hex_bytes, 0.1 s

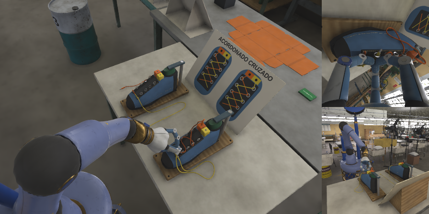R 65 746 382, 71 69 11, 69 -72 9, 1, tips 0 -11 133, 9 5 133, -3 2 133. Base. Camera 856, 0 79 61, 100 0 0

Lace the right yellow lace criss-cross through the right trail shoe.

800800800800800800FF7800800800800800800800800800800800800
